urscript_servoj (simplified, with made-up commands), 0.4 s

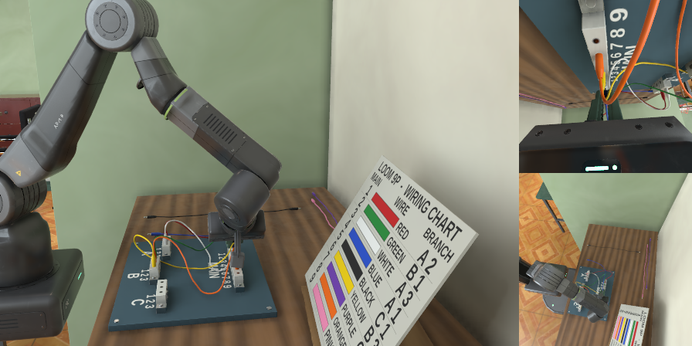R joints 19 48 81 46 76 -131, 521 -44 72, 1 74 -67, -100 1 0, 7. Torso joints 398. Base. Camera 428 -1018 479, 15 96 -25, 99 -16 -1
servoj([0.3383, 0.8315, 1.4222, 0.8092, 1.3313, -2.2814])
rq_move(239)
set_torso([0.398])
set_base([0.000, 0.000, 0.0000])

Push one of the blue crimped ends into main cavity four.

servoj([0.3373, 0.8328, 1.4215, 0.8089, 1.3295, -2.2815])
rq_move(255)
set_base([0.000, 0.000, -0.0003])
